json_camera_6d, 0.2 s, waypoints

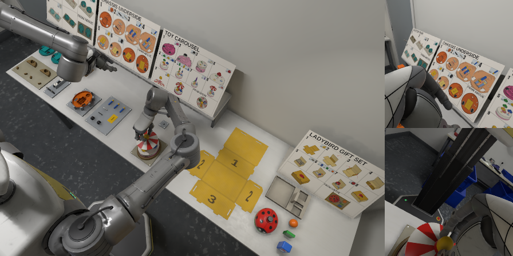R -230 40 1169, -6 48 88, -67 63 -39, 17, tips 16 33 134, 26 66 135, 7 68 135, -11 45 61. L -337 -265 983, 50 12 86, 49 78 -40, 15, tips 15 -29 134, 16 -73 135, 7 -47 80, -11 -43 71. Base. Camera 2015, 4 -48 -88
{"right": {"position": [-0.230, 0.040, 1.169], "rotation": [0.743, 0.607, -0.283, -0.667, 0.635, -0.390], "gripper": 0.017, "thumb": [0.016, 0.033, 0.134], "index": [0.026, 0.066, 0.135], "middle": [0.007, 0.068, 0.135], "ring": [-0.011, 0.045, 0.061]}, "left": {"position": [-0.337, -0.265, 0.983], "rotation": [0.715, -0.616, -0.329, 0.487, 0.778, -0.397], "gripper": 0.015, "thumb": [0.015, -0.029, 0.134], "index": [0.016, -0.073, 0.135], "middle": [0.007, -0.047, 0.080], "ring": [-0.011, -0.043, 0.071]}, "base": [0.000, 0.000, 0.000]}

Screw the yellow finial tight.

{"right": {"position": [-0.230, 0.040, 1.168], "rotation": [0.346, 0.837, -0.425, -0.936, 0.276, -0.218], "gripper": 0.003, "thumb": [0.017, 0.053, 0.127], "index": [0.024, 0.056, 0.132], "middle": [0.006, 0.058, 0.131], "ring": [-0.011, 0.046, 0.060]}, "left": {"position": [-0.337, -0.265, 0.983], "rotation": [0.716, -0.616, -0.328, 0.488, 0.778, -0.396], "gripper": 0.015, "thumb": [0.015, -0.029, 0.134], "index": [0.016, -0.073, 0.135], "middle": [0.007, -0.047, 0.080], "ring": [-0.011, -0.043, 0.071]}, "base": [0.000, 0.000, 0.000]}
